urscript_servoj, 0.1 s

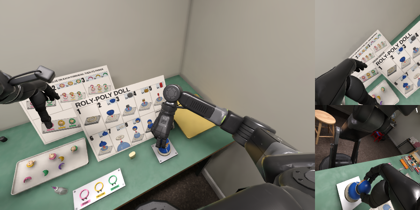R joints 41 36 -49 95 90 -100 -89, 349 -151 104, 1 0 -100, -73 68 0, 31, tips 15 24 124, 24 70 125, 5 69 125, -10 43 56, -22 42 51. L joints 87 54 -72 124 -117 90 -114, 440 196 342, 0 0 -100, -100 0 0, 96, tips 15 12 123, 21 -106 124, 4 -106 125, -13 -107 122, -28 -104 102. Torso joints 383. Base. Camera 67 -24 674, 64 -21 -74, -32 -95 0
servoj([0.7125, 0.6232, -0.8499, 1.6643, 1.5662, -1.7395, -1.5459]) # right
rq_move(173) # right
set_thumb([0.015, 0.024, 0.124]) # right
set_index([0.024, 0.070, 0.125]) # right
set_middle([0.005, 0.069, 0.125]) # right
set_ring([-0.010, 0.043, 0.056]) # right
set_little([-0.022, 0.042, 0.051]) # right
servoj([1.5231, 0.9496, -1.2493, 2.1605, -2.0368, 1.5703, -1.9959]) # left
rq_move(0) # left
set_thumb([0.015, 0.012, 0.123]) # left
set_index([0.021, -0.106, 0.124]) # left
set_middle([0.004, -0.106, 0.125]) # left
set_ring([-0.013, -0.107, 0.122]) # left
set_little([-0.028, -0.104, 0.102]) # left
set_torso([0.383])
set_base([0.000, 0.000, 0.0000])

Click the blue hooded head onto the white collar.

servoj([0.6979, 0.6184, -0.8598, 1.6427, 1.5494, -1.7239, -1.5695]) # right
rq_move(213) # right
set_thumb([0.017, 0.047, 0.118]) # right
set_index([0.022, 0.057, 0.122]) # right
set_middle([0.006, 0.060, 0.122]) # right
servoj([1.5233, 0.9486, -1.2493, 2.1588, -2.0365, 1.5704, -1.9967]) # left
set_base([0.000, 0.000, 0.0002])
